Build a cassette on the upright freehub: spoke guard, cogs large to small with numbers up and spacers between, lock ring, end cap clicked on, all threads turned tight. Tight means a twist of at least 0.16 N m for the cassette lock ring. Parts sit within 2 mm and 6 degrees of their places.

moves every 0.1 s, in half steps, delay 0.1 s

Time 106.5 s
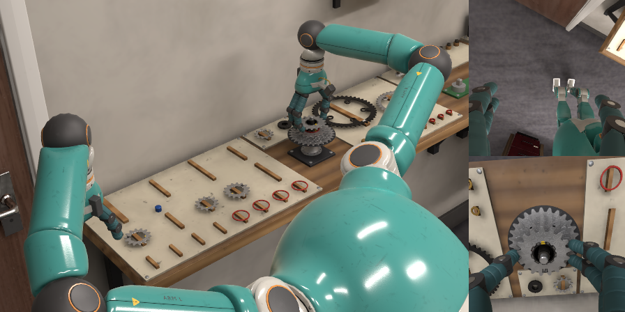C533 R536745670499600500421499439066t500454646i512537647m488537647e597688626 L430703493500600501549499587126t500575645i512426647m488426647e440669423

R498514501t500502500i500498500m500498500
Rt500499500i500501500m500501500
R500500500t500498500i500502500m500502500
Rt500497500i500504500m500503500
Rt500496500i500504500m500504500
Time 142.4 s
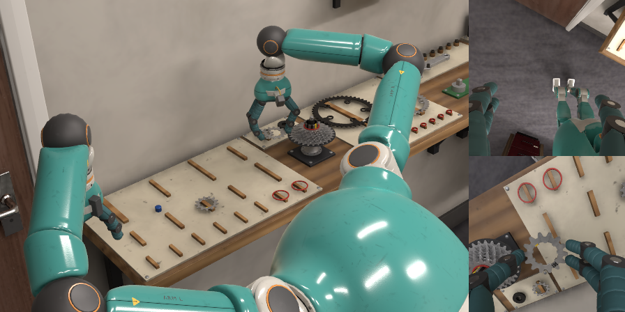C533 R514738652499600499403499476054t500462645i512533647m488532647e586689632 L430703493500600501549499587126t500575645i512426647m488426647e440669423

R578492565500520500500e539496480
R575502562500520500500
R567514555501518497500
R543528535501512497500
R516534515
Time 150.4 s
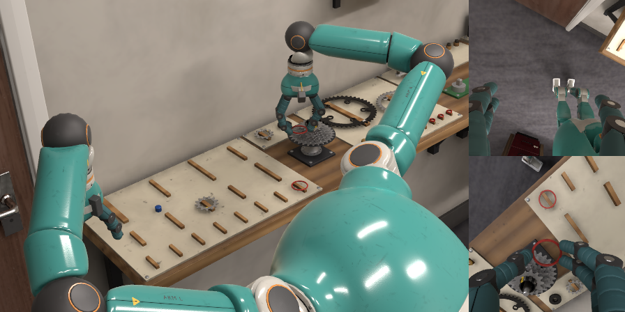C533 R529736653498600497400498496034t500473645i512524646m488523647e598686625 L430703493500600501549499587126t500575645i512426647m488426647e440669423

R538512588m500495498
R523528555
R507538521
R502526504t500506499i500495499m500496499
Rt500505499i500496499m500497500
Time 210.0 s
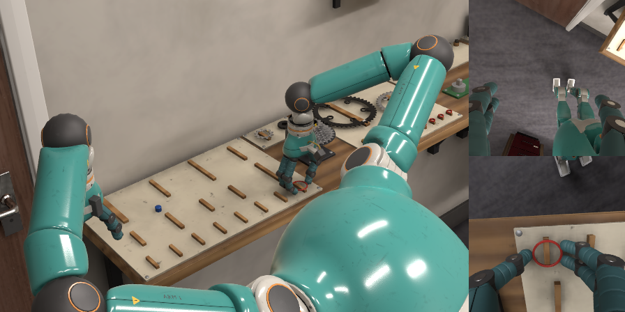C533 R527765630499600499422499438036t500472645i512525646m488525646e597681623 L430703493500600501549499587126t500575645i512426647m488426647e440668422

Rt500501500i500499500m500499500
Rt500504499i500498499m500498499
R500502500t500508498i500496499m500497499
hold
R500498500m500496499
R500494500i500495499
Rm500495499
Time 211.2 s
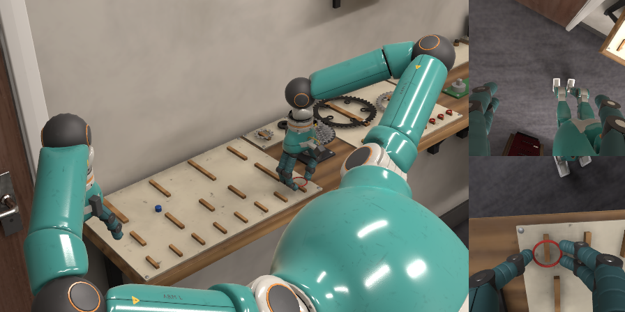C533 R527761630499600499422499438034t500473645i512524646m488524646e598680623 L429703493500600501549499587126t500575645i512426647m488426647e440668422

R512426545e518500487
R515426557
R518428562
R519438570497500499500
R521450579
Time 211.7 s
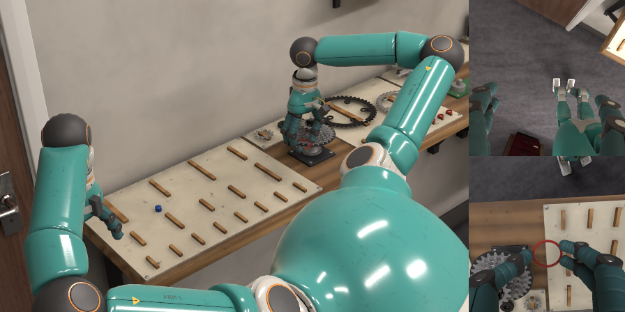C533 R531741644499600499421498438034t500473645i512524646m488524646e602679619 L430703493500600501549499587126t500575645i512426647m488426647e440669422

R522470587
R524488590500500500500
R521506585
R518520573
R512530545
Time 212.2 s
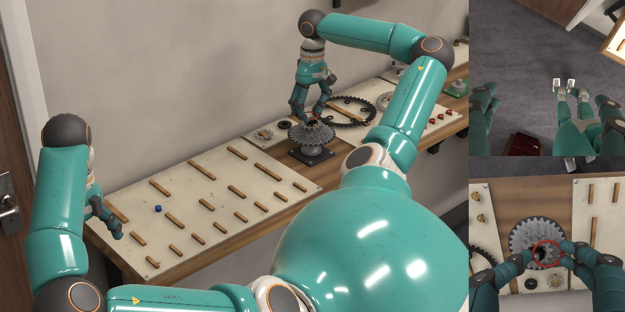C533 R537737667499600497422497438034t500473645i512524646m488524646e598681623 L430703493500600501549499587126t500575645i512426647m488426647e440669422

R505534515
R501522502
hold
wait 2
R497502499
R497504499t500505499i500496499m500497499
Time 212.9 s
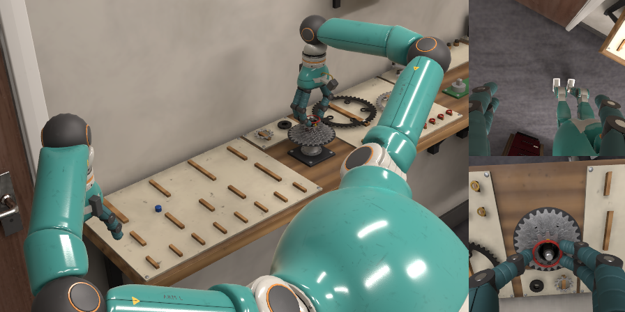C533 R538742671499600498422498438034t500473645i512524646m488524646e596682625 L430703493500600501549499587126t500575645i512426647m488426647e440669422

Rt500502500i500499500m500499500
R499502498t500499500i500501500m500501500
Rt500498500i500502500m500502500
R500500500t500497500i500503500m500503500
hold
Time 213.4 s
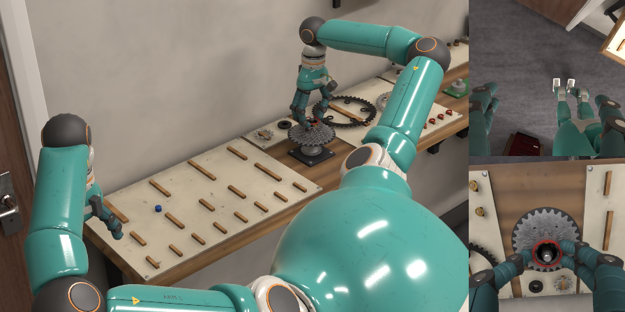C533 R538743671499600498422498438037t500472645i512525647m488525646e596682625 L430703493500600501549499587126t500575645i512426647m488426647e440669423

Ri500504500m500503500
hold
Rm500502500
hold
Rm500501500
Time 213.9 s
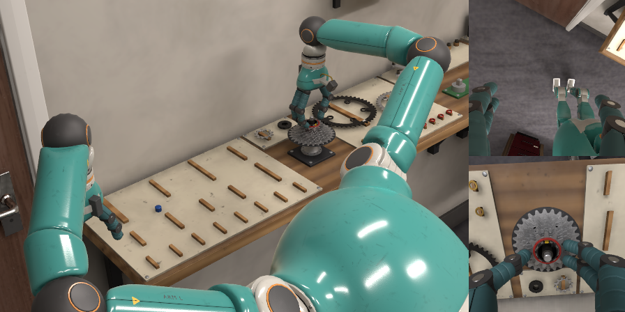C533 R538743671499600498422498438043t500470645i512530647m488529646e596682625 L430703493500600501549499587126t500575645i512426647m488426647e440669423

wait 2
R496476502t500494500i500506500m500506500
R488454508500496500500
R463460526500482500500i500505500
R435480545500470500500
R420500556502464499500
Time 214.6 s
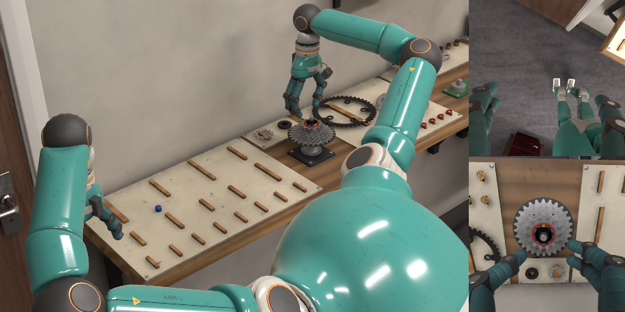C533 R532735674499600498428498431054t500464645i512535647m488535646e592684628 L430703493500600501549499587126t500575645i512426647m488426647e440669423

R418516557503464501500
R425538552503466501500
R433556546504470498500
R445572538504474498500e436534514
R455580532503480501500
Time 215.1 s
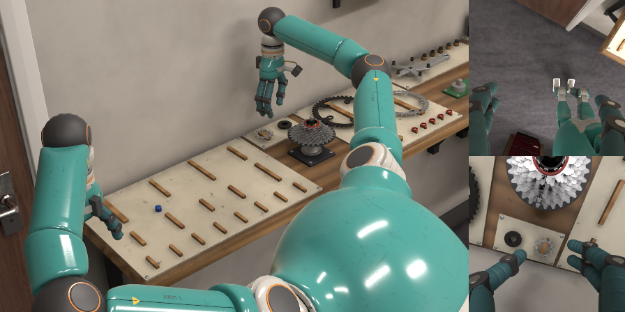C533 R512744689500600498452498412055t500464645i512535647m488535646e568698640 L430703493500600501549499587126t500575645i512426647m488426647e440669423

R472568521503488501500
R489552509503494501500
R497528503
hold
hold
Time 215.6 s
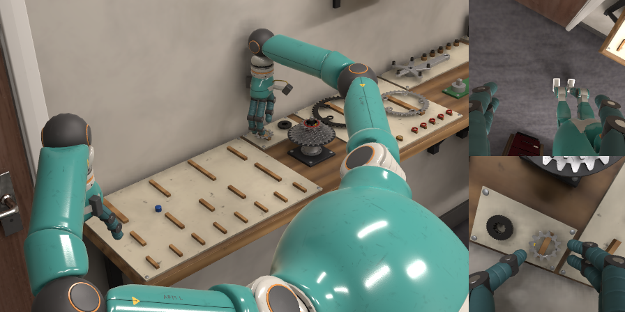C533 R507758693499600499460499408055t500464645i512535647m488535646e560704641 L430703493500600501549499587126t500575645i512426647m488426647e440669423

R500500500
R501504502
R502518504
R502532504500498500500
R499534503
R498524501
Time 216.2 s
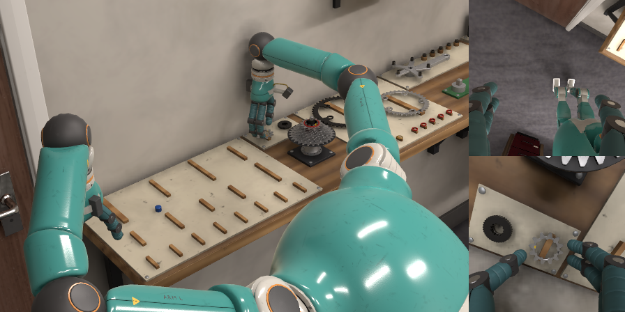C533 R507762693499600499460499408055t500464645i512535647m488535646e561706641 L430703493500600501549499587126t500575645i512426647m488426647e440669423

R500512500
R500504500
hold
Rt500504500i500496500m500496500
Ri500495500m500495500
Rt500505500i500495500
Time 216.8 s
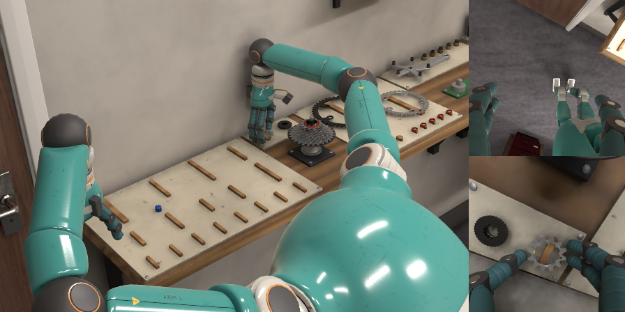C533 R507765693499600500460499408054t500464645i512535647m488535646e561707641 L430703493500600501549499587126t500575645i512426647m488426647e440669423

Rt500504500i500495500m500495500
Rt500500501i500499500m500500501
Rt500503500i500498500m500498500
Rt500507499i500495499m500496499
Rt500508498m500494498
Rt500509498i500493499m500494499
R500500500m500494499
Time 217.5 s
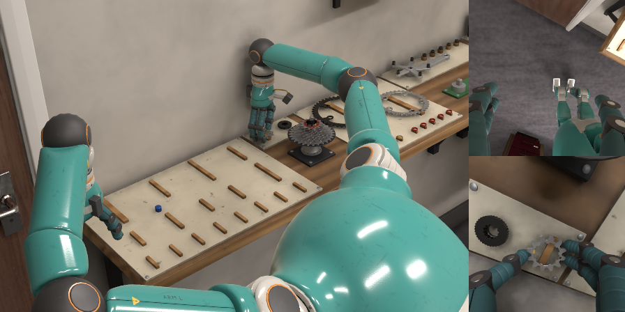C533 R507765693499600500460500408046t500467645i512531647m488530646e561707641 L430703493500600501549499587126t500575645i512426647m488426647e440669423

R500496500
R500494500
R500494500
R500496500
hold
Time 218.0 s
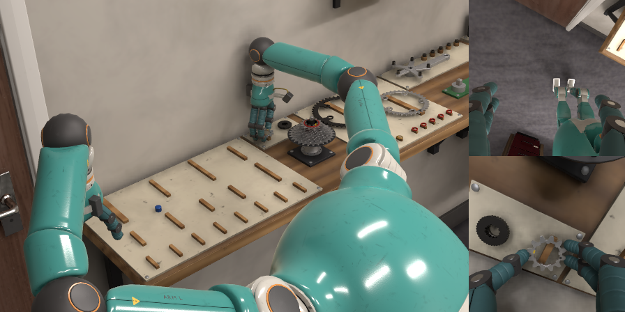C533 R507764693499600499460499408046t500468645i512531647m488530646e561707641 L430703493500600501549499587126t500575645i512426647m488426647e440669423

hold
R502474499500504500500
R506446495500510500500
R519426485499530498500
R533418476499552498500
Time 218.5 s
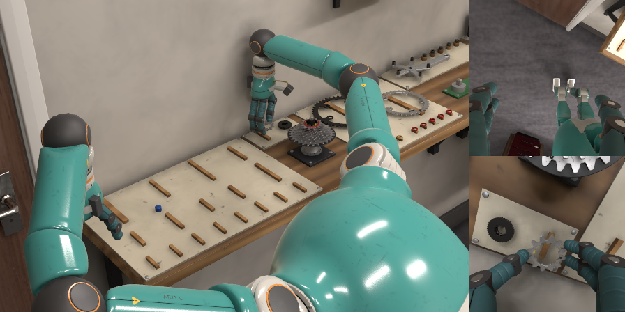C533 R508756692499600500455499411046t500468645i512530647m488530646e561705641 L429703493500600501549499587126t500575645i512426647m488426647e440669423

R541418470500566500500
R546426466498574501500
R548444465497578499500
R548462465497580499500
R550480464497580499500
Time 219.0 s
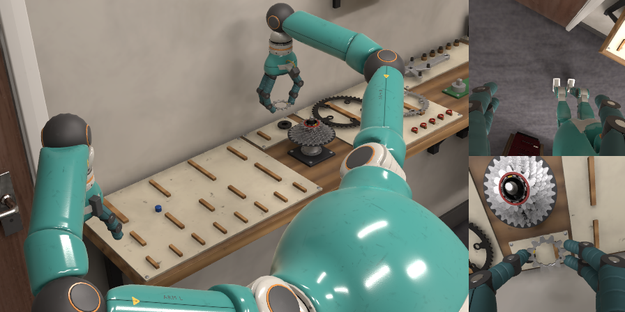C533 R520737684499600500409499458046t500468645i512530647m488530646e575695638 L430703493500600501549499587126t500575645i512426647m488426647e440669423

R550490464498580501500
R550494464498582501500
R548498465498580501500e555470466
R546508466496576502500
R539518471496568502500
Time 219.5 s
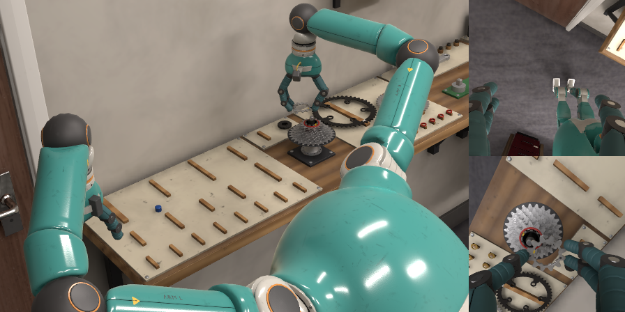C533 R533735674498600501405498531046t500468645i512530647m488530646e591685629 L430703493500600501549499587126t500575645i512426647m488426647e440669422

R527528481497544499500
R510534493
R502524499500504500500
hold
hold
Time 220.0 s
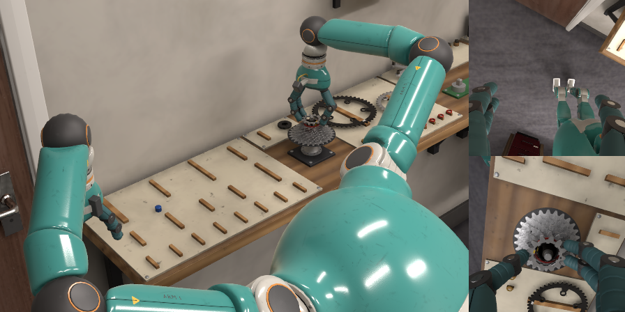C533 R538742670498600500417499556046t500468645i512530647m488530646e597682624 L429703493500600501549499587126t500575645i512426647m488426647e440669422

hold
R499504503500498500500
R499508503t500506499i500495499m500496499
R499506503t500502500i500498500m500499500
Rt500499500i500501500m500501500
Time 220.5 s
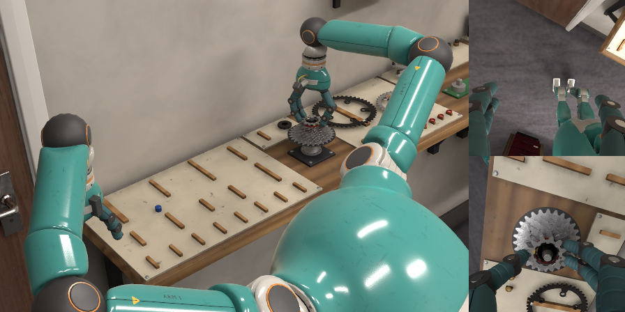C533 R538743670498600500417499555046t500468645i512531647m488530646e597682624 L430703493500600501549499587126t500575645i512426647m488426647e440669422

R500500500t500498500i500502500m500502500
Rt500497500i500504500m500503500
Rt500497500i500504500m500504500
Ri500504500
hold
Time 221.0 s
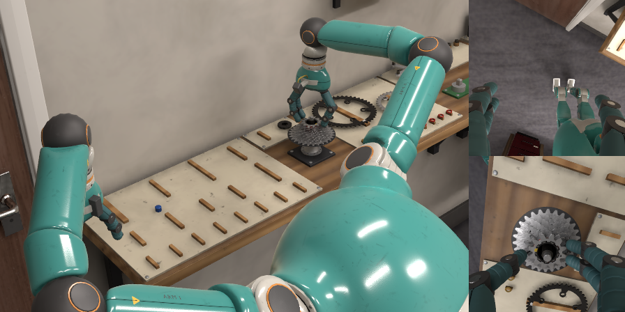C533 R538743670498600500416499555054t500464646i512534647m488534647e597682624 L430703493500600501549499587126t500575645i512426647m488426647e440668422

hold
Rm500501500
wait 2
R497474503500494500500
R493450514502486499500t500504500i500495500m500496500
R479458540502460499500i500497500m500497500
R466482566502432499500t500513498i500490498m500491499
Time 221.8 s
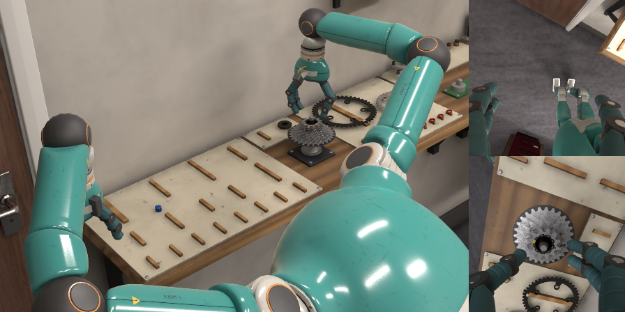C533 R536736673498600501412498547053t500464646i512535647m488534647e596682625 L430703493500600501549499587126t500575645i512426647m488426647e440668422

R459500578502416499500t500503500i500497500m500498500
R458514581502414499500t500511497i500490498m500491498
R459536578502416499500t500496501i500502501m500501501
R460556576502420499500
R463572568502428499500m500504501
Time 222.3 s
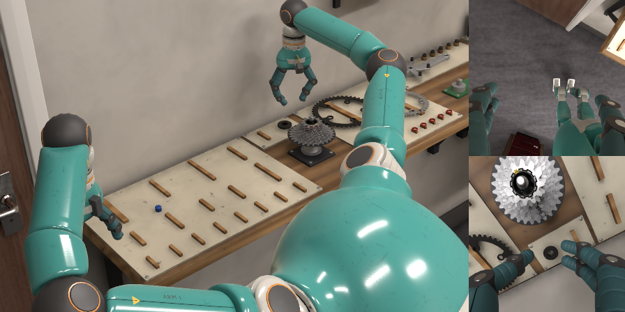C533 R526740694499600499404499473038t500473644i512528646m488528646e576694637 L430703493500600501549499587126t500575645i512426647m488426647e440668422

R470582555504440498500i500502500
R482574537504462498500
R492556521504482500500
R498530510503492501500
hold
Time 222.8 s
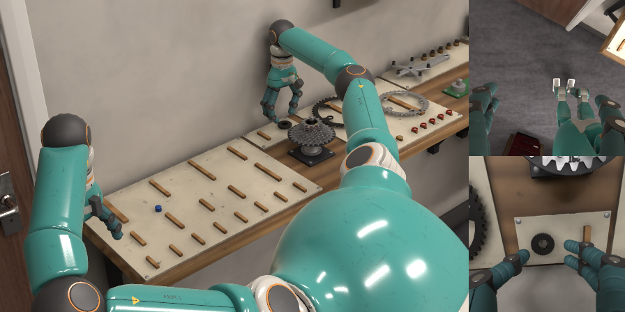C533 R520758705500600500421500439046t500468646i512531647m488531647e559705641 L429703493500600501549499587126t500575645i512426647m488426647e440669422

hold
R500500500
R502504499
R505518502
R508532503
R505534502
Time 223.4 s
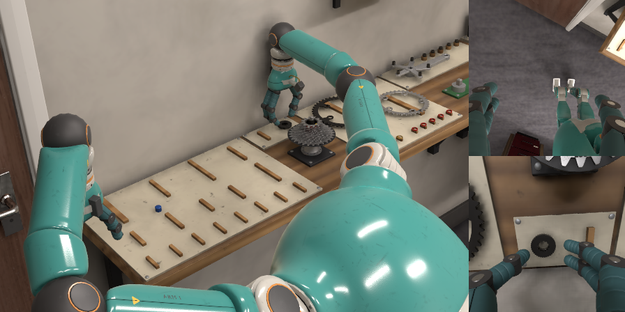C533 R521760705500600500422500438046t500468646i512531647m488531647e560706641 L430703493500600501549499587126t500575645i512426647m488426647e440668422

R503524501
R500512500
hold
hold
Rt500504500i500496500m500496500
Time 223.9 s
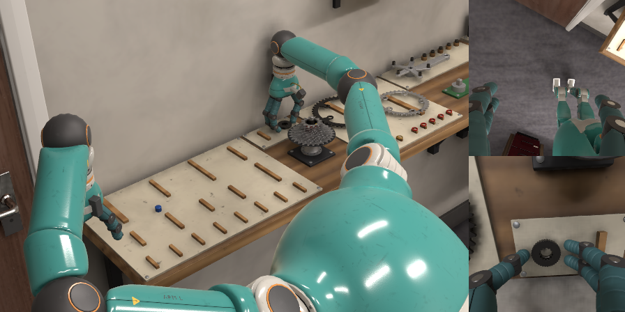C533 R521765705500600500422500438046t500468645i512531647m488531647e561708641 L430703493500600501549499587126t500575645i512426647m488426647e440668422

Rt500505500i500495500m500495500
Ri500495500m500495500
Rt500505500i500495500m500495500
Rt500505500i500495500m500495500
Rt500505500i500495500m500495500
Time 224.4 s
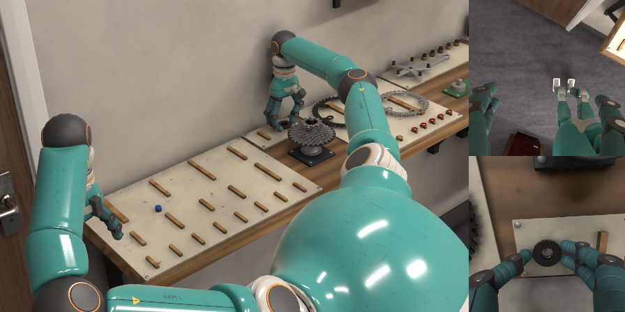C533 R522765705500600500422500438037t500471646i512525647m488525647e561708641 L430703493500600501549499587126t500575645i512426647m488426647e440669422

Rt500505500i500495500m500495500
Rt500501500i500501500m500495500
Rt500504499i500498499m500498499
Rt500508498i500495499m500497499
Rt500511497i500493498m500495498
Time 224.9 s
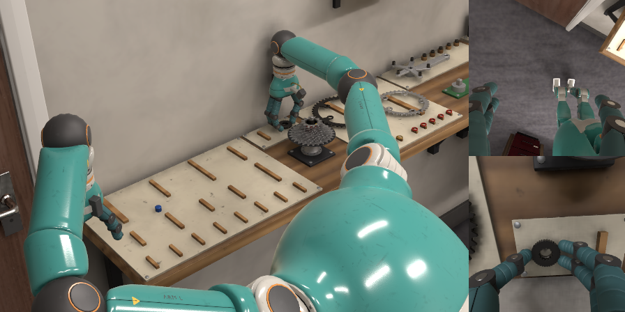C533 R522765705500600500422500438034t500472646i512523647m488522647e561708641 L430703493500600501549499587126t500575645i512426647m488426647e440669422

hold
R497502499m500494498
R497498499i500493498
R500496500
hold
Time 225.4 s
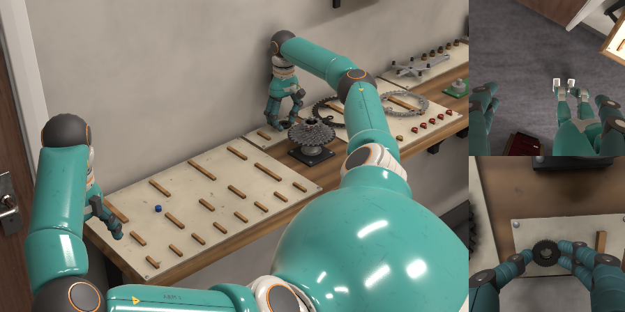C533 R521765705500600500422500438032t500473645i512522647m488522646e560708641 L430703493500600501549499587126t500575645i512426647m488426647e440669422

hold
R500498500
hold
R499496498
R501474497500498500500
R504448494500492500500
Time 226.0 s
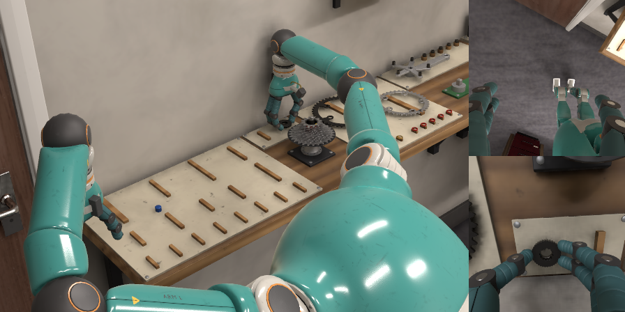C533 R522763705500600500422500438032t500473645i512522647m488522646e560708641 L430703493500600501549499587126t500575645i512426647m488426647e440668422

R510428478500474500500e526462495
R516418462502454499500e549452491
R522414452500440500500e557452485
R526418446500434500500
R527434444500428500500
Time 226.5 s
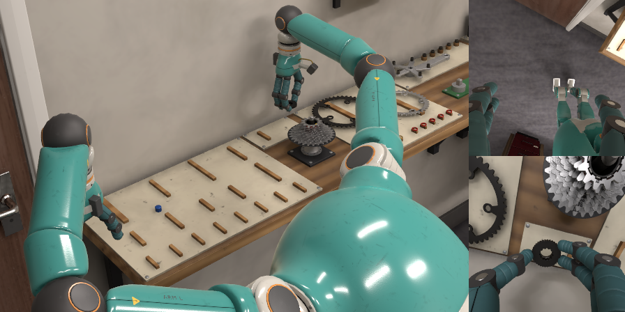C533 R525743696500600500450500413032t500473645i512522647m488522646e570698639 L430703493500600501549499587126t500575645i512426647m488426647e440669423

R529452438499422498500
R530472436497420499500
R528486436497420499500
R528496436497420499500
R528500441497424499500
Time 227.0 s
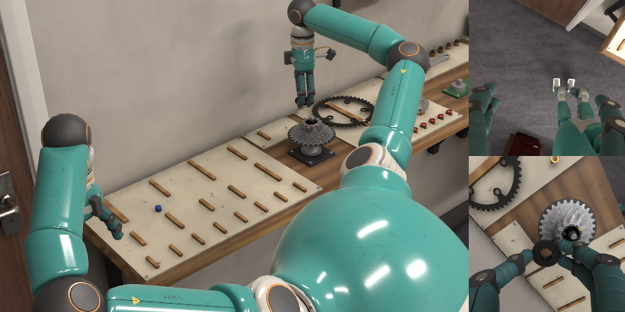C533 R533733679501600500521500402032t500473645i512522647m488522646e586688632 L430703493500600501549499587126t500575645i512426647m488426647e440669423

R521508455498442501500
R513516470498462501500
R507514486500482500500
R503506497500494500500
hold
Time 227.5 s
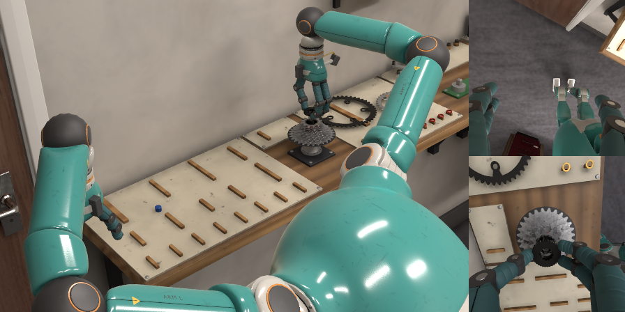C533 R537736670502600500557499418032t500473645i512522647m488522646e595682625 L430703493500600501549499587126t500575645i512426647m488426647e440669423

hold
R498508501
R498516501
R501520502
R501520502
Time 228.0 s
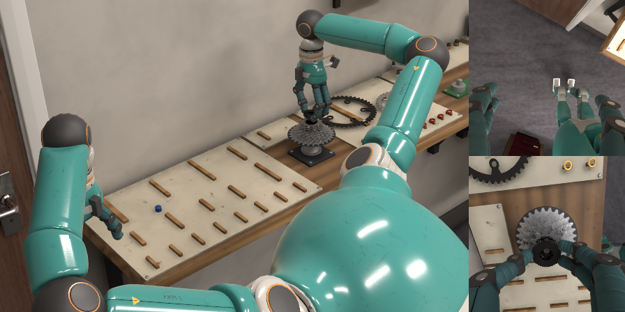C533 R537738670502600500558499418032t500473645i512522647m488522646e595682625 L430703493500600501549499587126t500575645i512426647m488426647e440669422

R500516500
R499512498
R500506500
hold
hold
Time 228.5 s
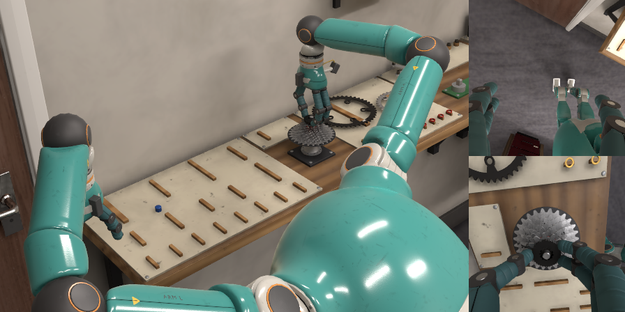C533 R537741670502600500557499418032t500473645i512522647m488522646e595682625 L430703493500600501549499587126t500575645i512426647m488426647e440669423

hold
R500500500500548500500
R499500498500596500500e501504502
R499500498500612500500
R499500498498614501500
R500500500498614501500
